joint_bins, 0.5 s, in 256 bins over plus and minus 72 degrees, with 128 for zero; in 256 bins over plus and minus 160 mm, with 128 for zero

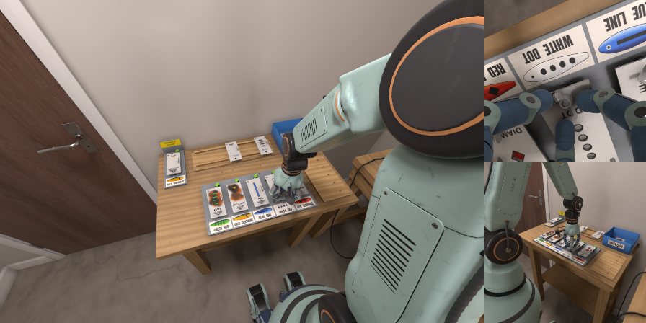R joints 7 9 131 3 31 -47, 329 -45 39, 0 0 -100, 79 61 0, 24, tips 0 -21 146, 17 10 146, -17 9 146. Torso joints 240. Base. Head -16 50. Camera 49 189 621, 62 -18 -77, -28 -96 0

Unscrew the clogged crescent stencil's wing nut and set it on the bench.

126 123 127 127 134 144 54 128 128 128 128 128 128 128 128 128 128 128 128 128 128 128
